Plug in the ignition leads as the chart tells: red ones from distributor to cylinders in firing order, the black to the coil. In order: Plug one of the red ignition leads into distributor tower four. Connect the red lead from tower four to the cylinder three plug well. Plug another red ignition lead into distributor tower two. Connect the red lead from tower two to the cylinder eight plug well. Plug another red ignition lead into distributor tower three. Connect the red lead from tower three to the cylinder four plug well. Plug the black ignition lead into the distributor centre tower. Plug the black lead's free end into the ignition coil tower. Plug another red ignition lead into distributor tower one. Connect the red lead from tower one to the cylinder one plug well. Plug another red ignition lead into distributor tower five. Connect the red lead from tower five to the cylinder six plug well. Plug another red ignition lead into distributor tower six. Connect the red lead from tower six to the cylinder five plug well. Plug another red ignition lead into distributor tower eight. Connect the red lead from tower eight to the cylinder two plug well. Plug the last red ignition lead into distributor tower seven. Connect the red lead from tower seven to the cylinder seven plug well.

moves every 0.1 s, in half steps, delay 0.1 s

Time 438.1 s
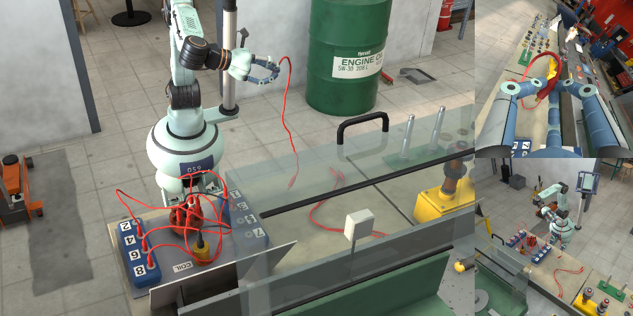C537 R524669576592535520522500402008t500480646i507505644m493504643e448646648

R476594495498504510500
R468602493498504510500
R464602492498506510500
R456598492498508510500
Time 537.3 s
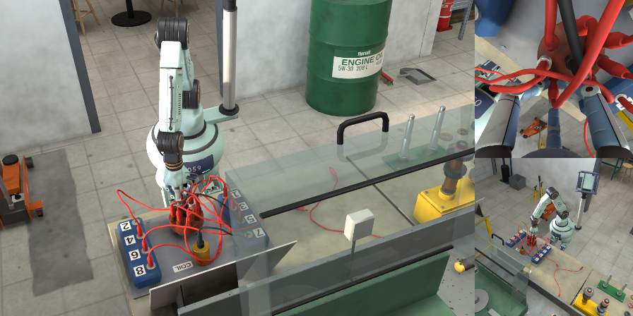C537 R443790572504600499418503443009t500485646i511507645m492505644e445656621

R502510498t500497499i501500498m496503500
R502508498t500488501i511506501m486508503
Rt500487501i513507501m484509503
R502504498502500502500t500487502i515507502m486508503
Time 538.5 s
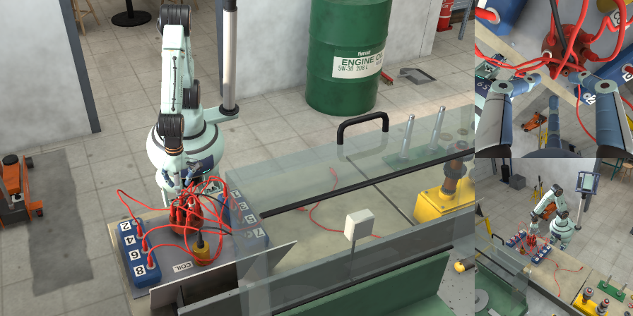C537 R443771572500600500418500443047t500469647i531517647m476514647e446649636

R534426504500454500500i493498500
R544462504502442500500i494498500
R548488502502440500500
R548500504502438500500
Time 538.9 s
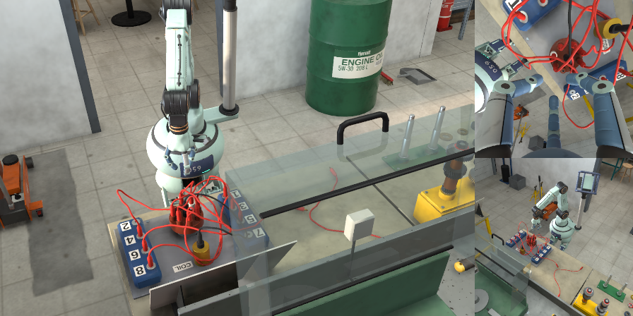C537 R450754573500600499441500420041t500472647i526515647m476514647e447646647

R546504506500438500500
R548504506500438500500
R548504506502440500500
R546504506502440500500
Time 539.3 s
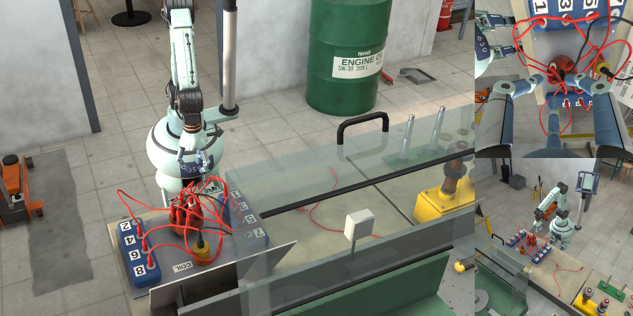C537 R461754574500600499484499401040t500472647i524514647m476514647e448646647

R546504506500440500500
R546504506500438498500
R546504506500438498500
R546504506500440500500
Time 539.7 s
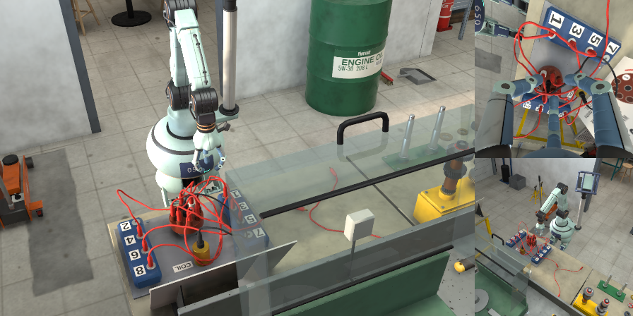C537 R471755575500600500531500405040t500472647i524514647m476514647e449647646

R548504506500440500500
R546504508502440500500
R546504508502438500500
R546504508500438500500
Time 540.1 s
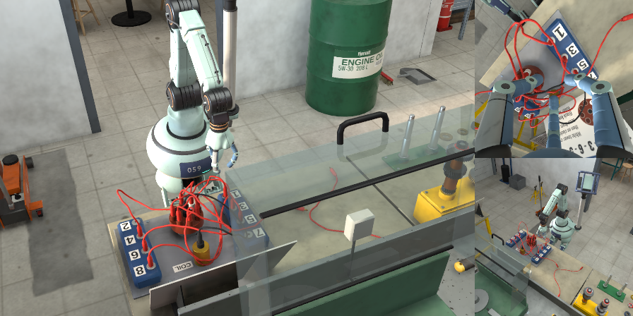C537 R482756577500600500570500429040t500472647i524514647m476514647e451647644

R546502508500440500500
R546502508500440500500
R544504508502438498500
R544504508502438498500
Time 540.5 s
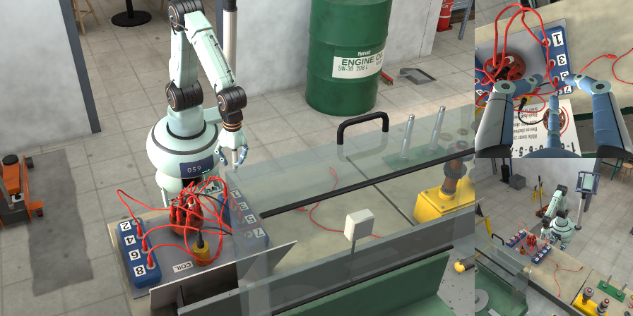C537 R492756579499600499595501469040t500472647i524514647m476514647e454648642

R544504508500440500500
R544504508500440500500
R544504506500440500500
R544504506500438500500
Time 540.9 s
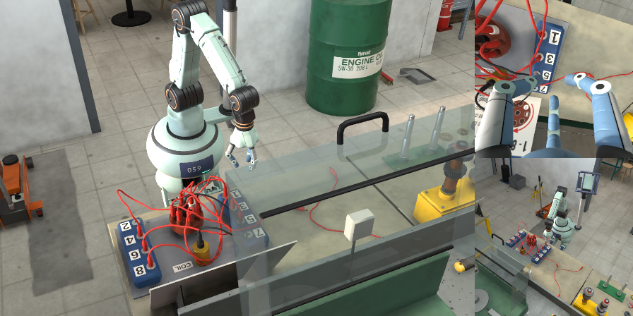C537 R502757580500600500599500516040t500472647i524514647m476514647e458649640

R544506508500438500500
R542508508500440500500
R542510508500440500500
R542512506500438498500
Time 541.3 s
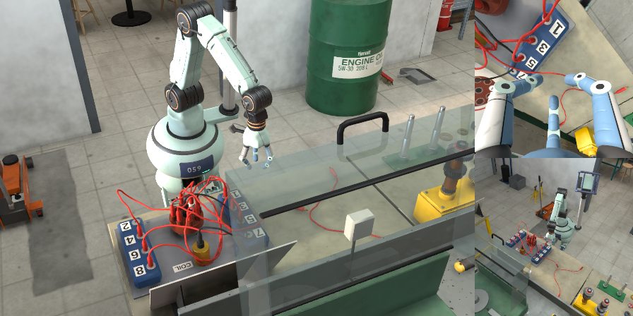C537 R511759582499600500581501559040t500472647i524514647m476514647e462651637

R540516506502438500500
R540514508502440500500
R540516506500438500500
R540516506500438500500
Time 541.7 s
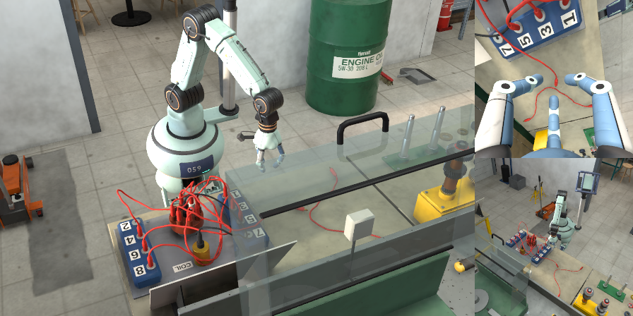C537 R521761584500600500545500589040t500472647i524514647m476514647e467653635

R540516506500438500500
R540516506500440500500
R540516506500440498500
R538516506500440498500
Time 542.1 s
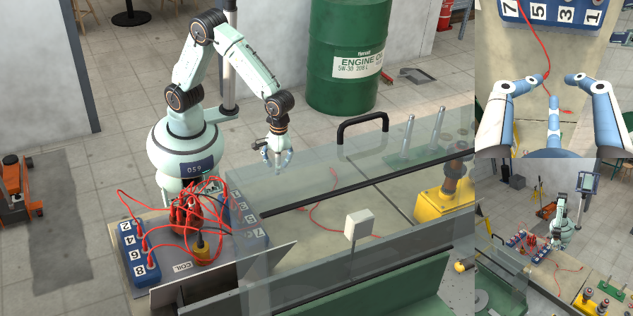C537 R530765585499600500499500600040t500472647i524514647m476514647e473657632

R536514504500444500500
R532512505500450500500
R526510503500460500500
R518508501500472500500
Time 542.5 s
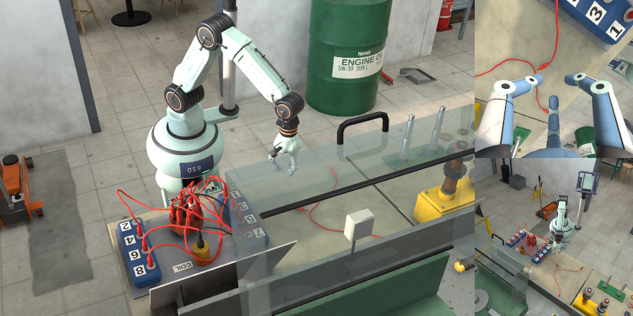C537 R538768586500600500457500591040t500472647i524514647m476514647e479660630

R508502500500486500500
R502500500
hold
hold
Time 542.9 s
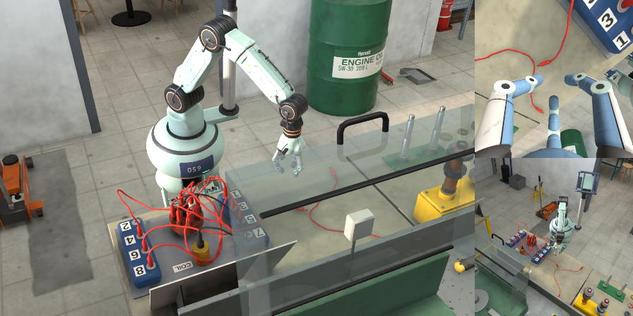C537 R540769586500600500446500584040t500472647i524514647m476514647e480661630

hold
R514520501500512500500t500503499i497498499m504498499
R534542500498526502500t500511496i488493495m513493495
R552566498496538508500t500505498i495497498m506497498
R562582497495548514500t500511496i487492494m513492494
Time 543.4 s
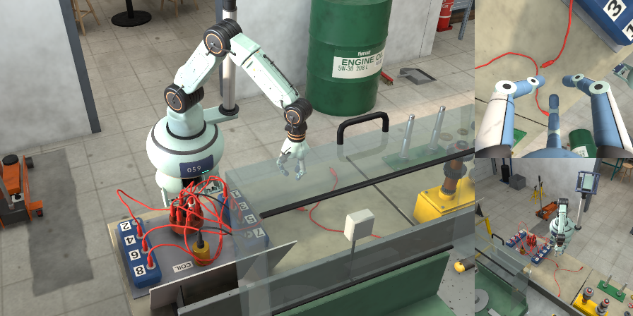C537 R545775586498600499458500591027t500478645i518511644m482510644e484664628

R556584499493550522500t500496503i505503503m494503503
R544578500493546528500
R528562499495536524500t500493503
R518542499497526518500
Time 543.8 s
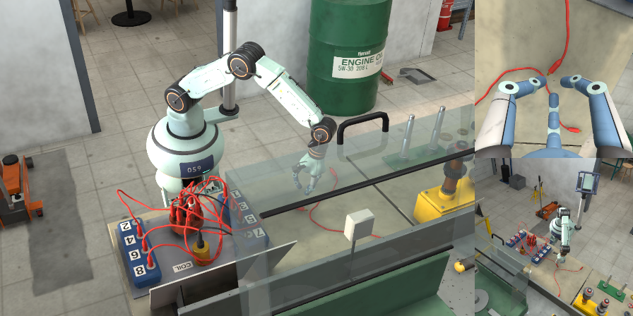C537 R556793586479598499492499600030t500476647i520511646m480511646e503682622

R508520500498514510500m499501500
hold
hold
hold
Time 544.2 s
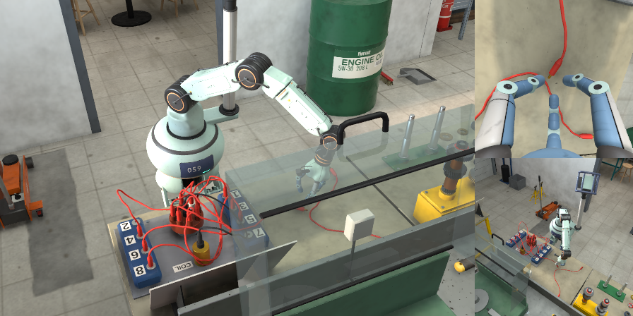C537 R557797586472596500501500600034t500475647i522513647m479512646e509691621

hold
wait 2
R494512502
R488526505
R482538507
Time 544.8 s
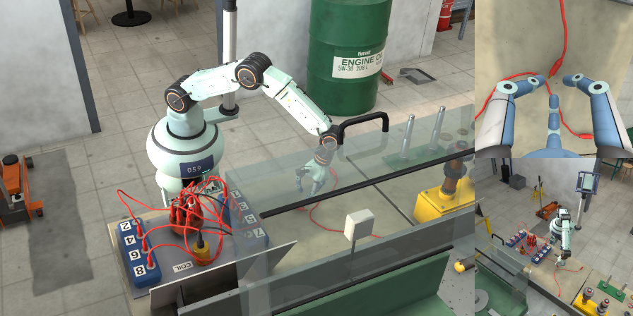C537 R557798586473596500501500600034t500475647i522513647m479513646e509691621

R478544507
R478546507500502500500
R482544505
R486538503
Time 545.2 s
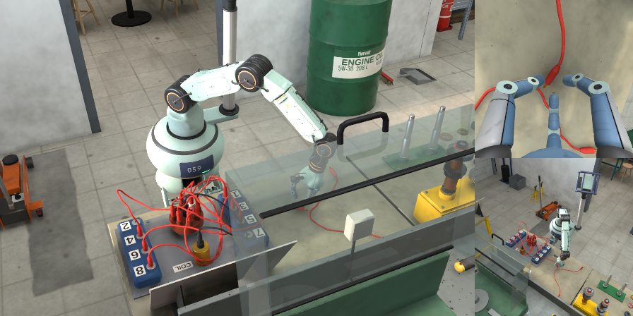C537 R552807588472596500502500600034t500475647i522513647m479513646e509693620

R488532501
R492524500
R494518500
hold
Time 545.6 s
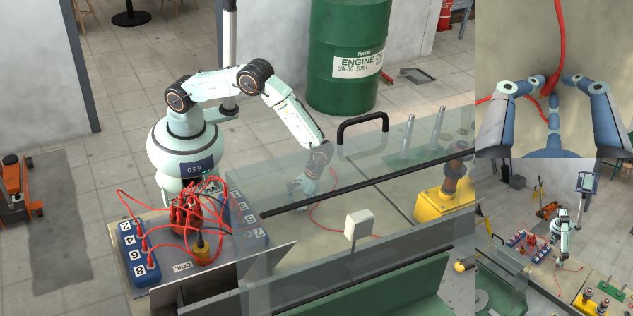C537 R550814588472596501502500600034t500475647i522513647m479513646e510696618

R498504500
Rm498500501
Rm498500502
Rt500505500i496498500m501498502
Rm502498501
Rt500505500i496497500m503498501
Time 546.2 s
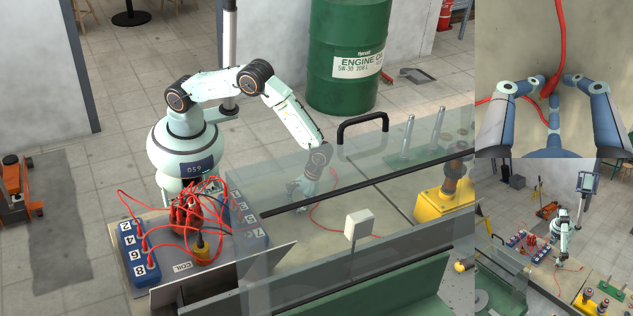C537 R550815588473596500502500600032t500476647i521512647m481512646e510696618

Rt500505500i496497500m503498501
Rt500505500i496497500m503498501
Rt500501500i495498500m499500501
Rt500506498i493496497m505496498
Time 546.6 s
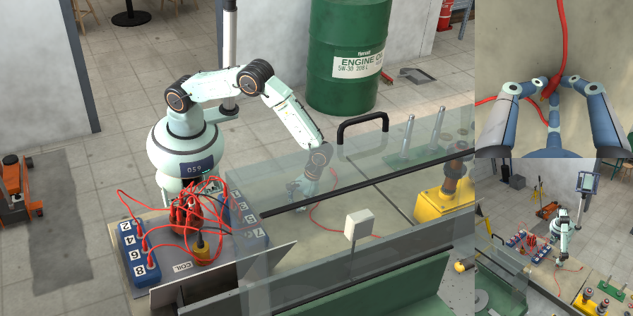C537 R550815588473596500502500600022t500481647i517510647m485510646e510696618

Rt500516492i482489489m517489490
Rt500525486i473484479m527483480
Rt500527484i472482477m528483478
Rt500528484i475481480m522484482
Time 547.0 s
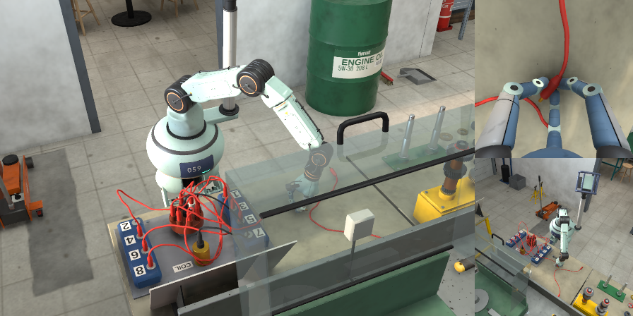C537 R549815588472596500502500600013t500482647i511509645m491508644e510696618

Rt500522488i485487489m514487489
Rt500520490i487489491m511489492
hold
hold
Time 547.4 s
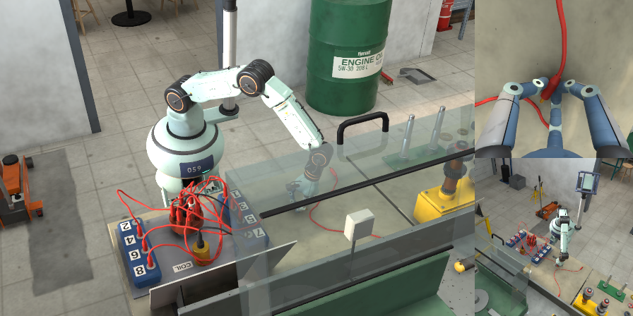C537 R549815588472596500502500600008t500482647i506508642m495508642e510696618

R500474500
R500442500
R502410502500504496500
R502388502500508494500
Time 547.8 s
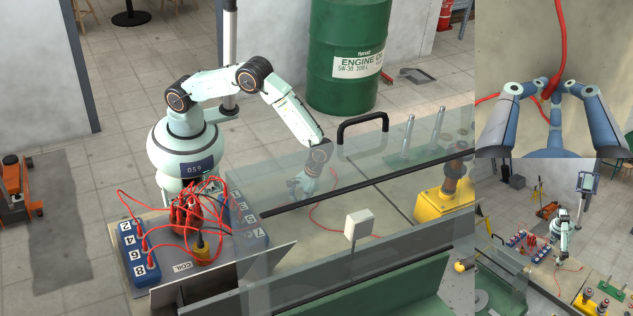C537 R549809588473596500502500600009t500482647i506508642m495508642e509692619

R502378502500510492500t500521489i485487489m514488490
R500376500500512490500t500523487i482486486m516486487
R492378492500522490500t500526485i480484483m519485484
R479382483500532492500t500527484i479484481m520484482
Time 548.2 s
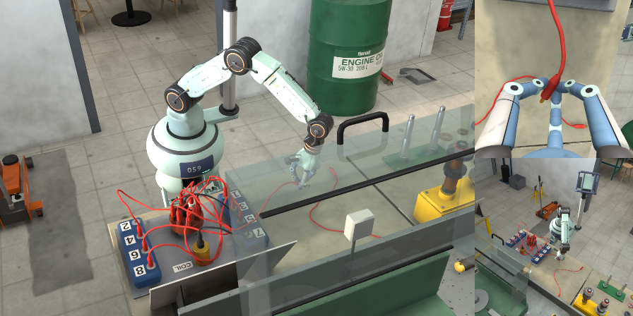C537 R550783588479598501509501600008t500482647i506508643m495507642e499677624

R469392473500542492500
R460404464498548492500
R454418458498552494500
R452428456498554494500
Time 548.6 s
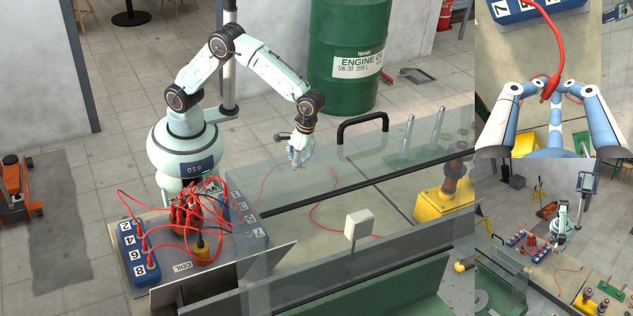C537 R544759583487599505538500592008t500482647i506507642m496507641e486665627

R454432456496552494500t500522488i484487488m514488489
R452430458496552496500t500520490i487489490m511489491
R452432458496552498500
R452434456496554498500
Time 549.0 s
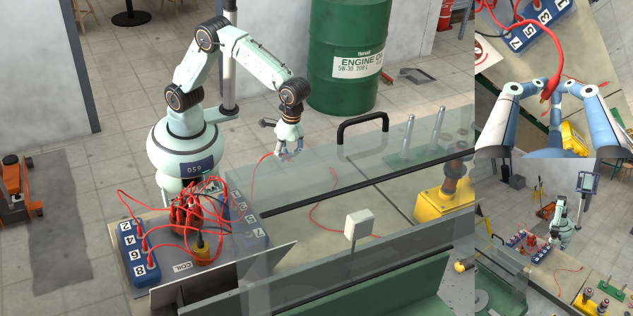C537 R533743574494600507572500570008t500482647i506507643m495507642e476660627

R448444456496552498500
R444452455496552498500
R442462455498552500500
R438470455500552502500
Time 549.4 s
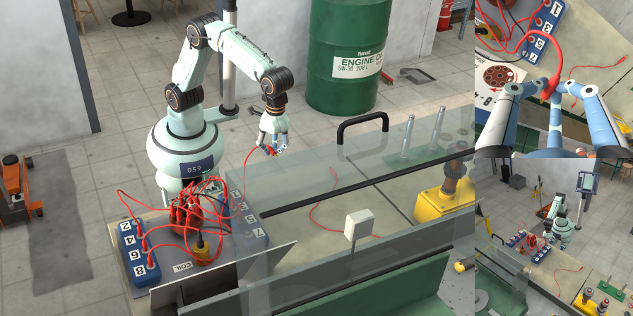C537 R522730563499600505594500535008t500482647i506507643m495507642e469657627

R434482453502554502500
R430488451504554500500
R430494453506552500500
R428496451504552500500
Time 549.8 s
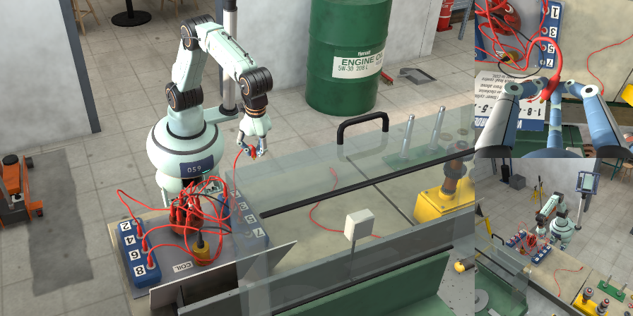C537 R508726553501600507600500495008t500482647i506507643m495507642e464658624

R426498453504552500500
R426496453506552500500
R426496453506552498500
R424498453504552498500
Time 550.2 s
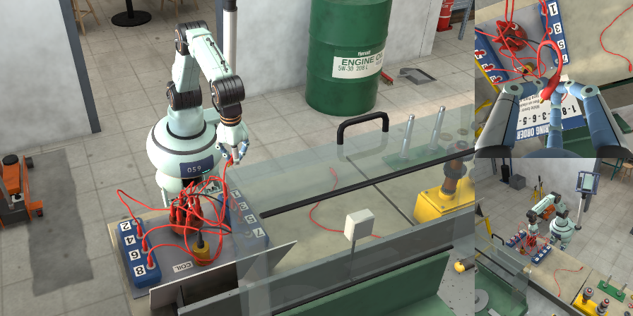C537 R492725543505599511590500456008t500482647i506507643m495507642e459660618

R422500460504552496500
R416500464506552494500
R405506472510552490500
R393510483509550486500
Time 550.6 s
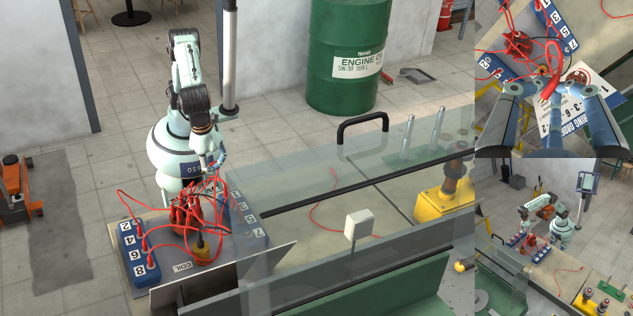C537 R474724533513598511565500424008t500482647i506507643m495507642e452662612

R384516497509546482500
R380520508509544478500
R375524514509542476500
R375528520507540474500
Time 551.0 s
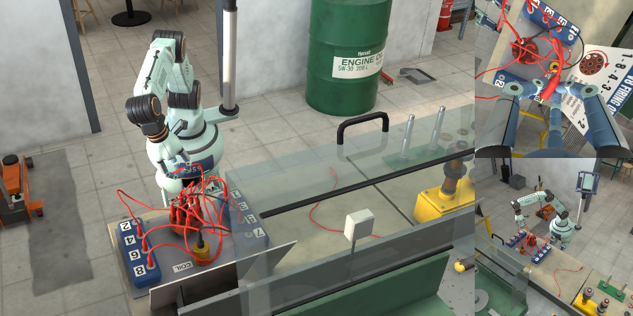C537 R450727532532594511533499406008t500482647i506507643m495507642e440662611

R381538526505538472500
R389550531503534474500
R406570538503528478500
R424588544501522480500
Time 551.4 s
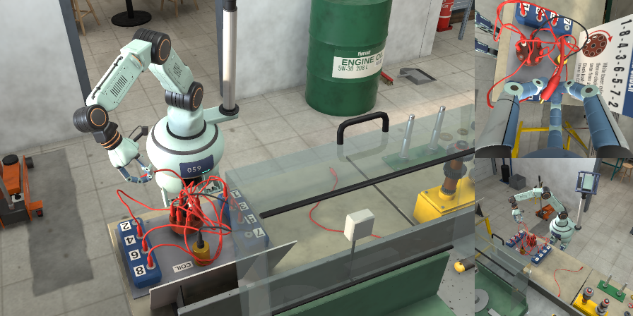C537 R424735536553585502505499400008t500482647i506507643m495507642e426663612

R448600546499514484500
R462608550499510484500t500522488i483487487m515487489
R468608550499508478500t500525486i481485484m517486486
R470606547499506470500t500527484i478484481m520484483
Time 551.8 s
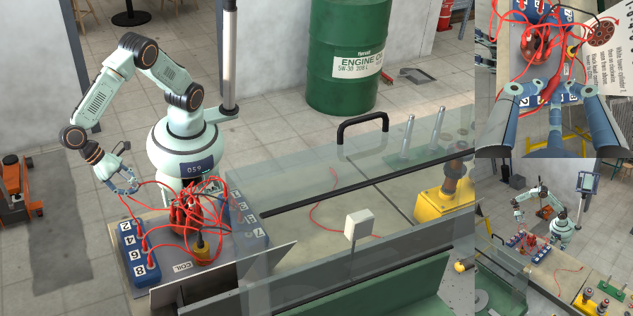C537 R411757546565576494491499400008t500482647i506507642m495507642e415667612

R476582535496504460500t500522488i484487487m514488489
R485560523494504452500t500521489i487489490m512489491
R491550512494502452500
R494552508496500458500
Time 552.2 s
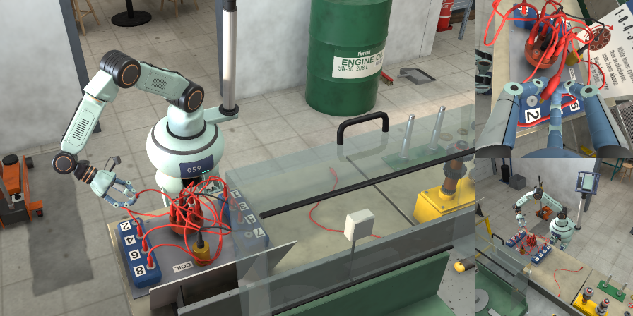C537 R406775554584554489487500401008t500482647i506507642m495507642e399681605

R498554504497500470500
R500550502497500482500
R502528500500500490500
R502508500
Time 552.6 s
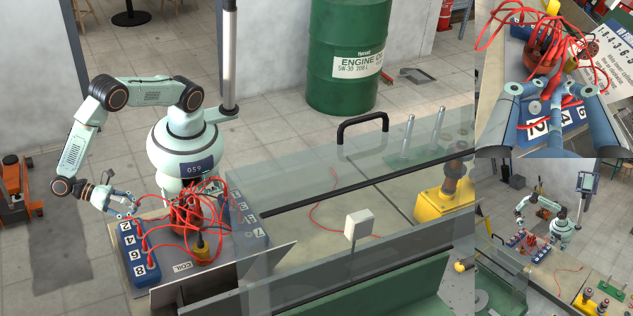C537 R406785555594532488487500401008t500482647i506507643m495507642e389699600

hold
hold
hold
R500508500t500518491i489490492m509490493
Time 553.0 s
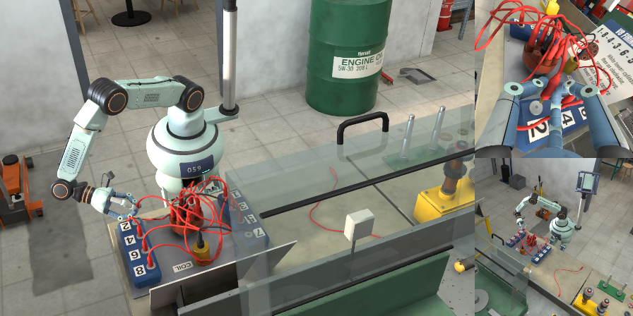C537 R406786555594531487487500401008t500482647i506507643m495507642e388700600

R498516500t500517492i491491494m507491495
R498522500t500515493i493492495m506492496
R498524500t500514494i494493496m505493497
R500524500m504493497
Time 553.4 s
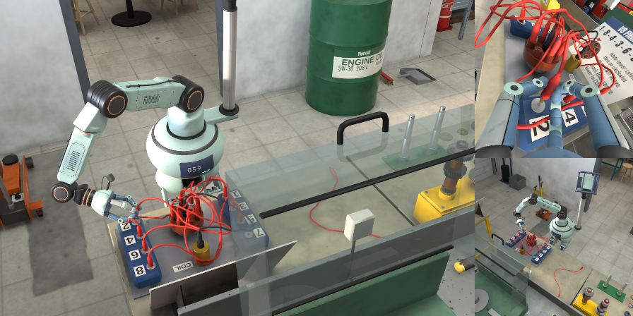C537 R405790555594531488487500401009t500482647i507508643m495507642e387702599

R502520498t500514494i495493496
R504516496i494493496
R504512498t500515493i493492495m506492496
R498508500t500517492i491491494m507492495
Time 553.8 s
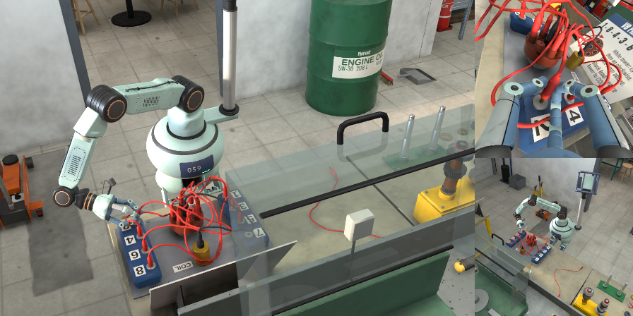C537 R406794555594531488487500401009t500481648i507508643m495507643e387706598

R490504500m507491495
R486502501
R484502501
R482504503
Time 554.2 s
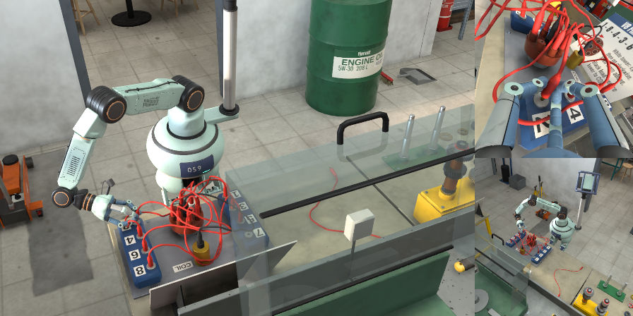C537 R404794555594531488487500401009t500481648i507507644m496507643e386707598

R484506503
R490508500
R496510498
R498512498
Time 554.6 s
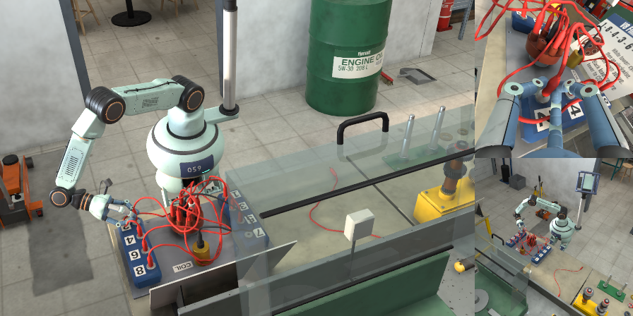C537 R403794555595530488487500401009t500481648i507507644m496507643e385708598

R500512498
R500510498
R502506498
R502506498
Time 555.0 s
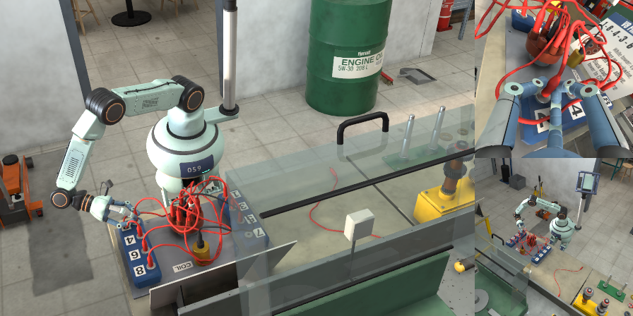C537 R403795555595530488487500401009t500481648i507507644m496507643e385709598

hold
hold
R498506500
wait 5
R498506498500500502500t500515493i492493495m505494496
Rt500507496i501498499m497498500
Rt500498498i510503502m487504503
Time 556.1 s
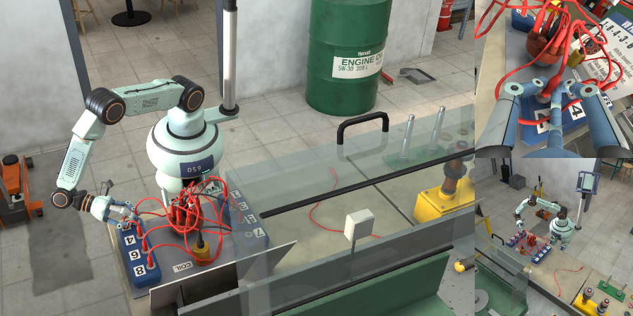C537 R403796555594531488487500401009t500481648i507507644m496507643e385709598

R498504500500500504500t500495499i513505503m484506504
R498504500500500506500t500495499i512505503m482506504
R500502500500502510500t500496500m481505504
R500500502503504516500t500499500i503501501m481503504
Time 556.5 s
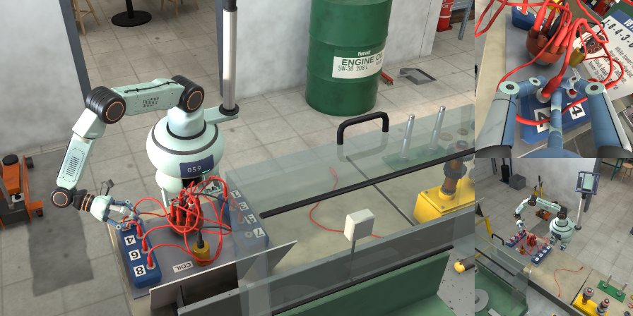C537 R403796555594533488487500401023t500477646i518511646m490511644e385707598

R498498502505504522500i501500500m480503504
R498498502505506528500m481502503
R500498502508508534500m484501502
R502496502510510536500m487500502
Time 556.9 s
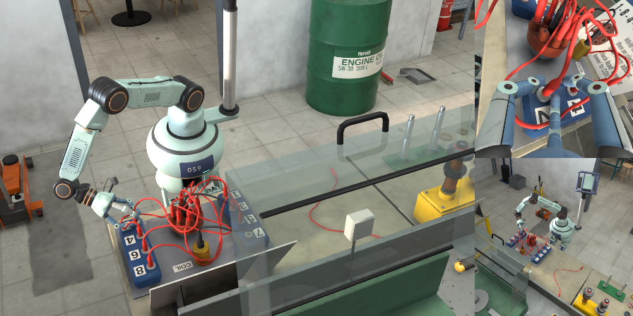C537 R403795555587548485484499401033t500476646i521512647m479514647e390698600

R502496502508512534500m490499501
R502496504508514534500m494498501
R500496504510516534500m496498500
R502496502511518532500m499498500
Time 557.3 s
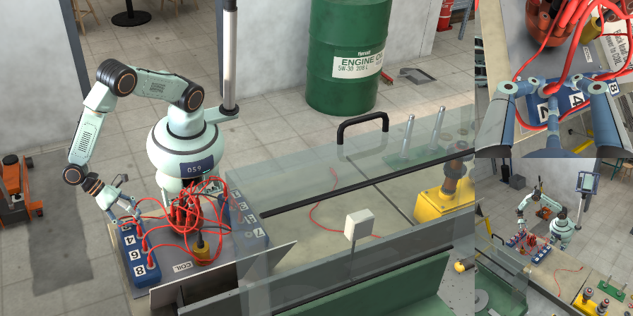C537 R404795555570569482475499403037t500476646i521512647m471514648e399683604

R504496500511518530500m501499500
R504496502511520530500m503499500
R504496502511522530500m504499500
R504496500513522527500m506500499
